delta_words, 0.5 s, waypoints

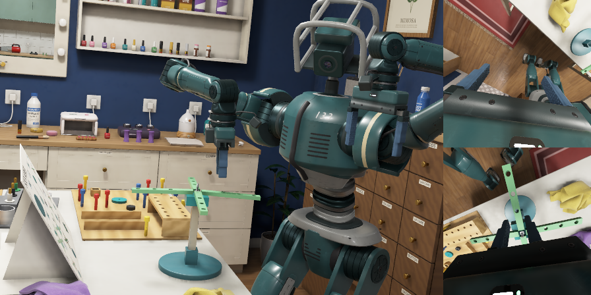R 32 332 1515, 7 100 0, 14 -1 -99, 32. L 342 185 1250, 0 100 0, -64 0 77, 110. Base. Camera 603, 2 17 98, 100 -10 0

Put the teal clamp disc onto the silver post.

R right 0 B476469470
